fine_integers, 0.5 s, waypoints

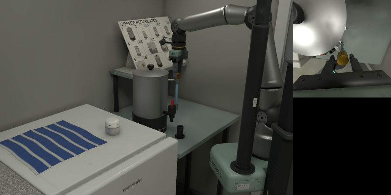R 404 294 284, 0 0 -100, 79 -61 0, 43. Base. Camera -1017 660 686, 93 -14 -34, -15 -99 1
40354,29411,28416,28150,13855,11,4309,0,0,0

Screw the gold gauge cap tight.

40456,29384,28372,21364,23074,-53,4309,2,-6,0
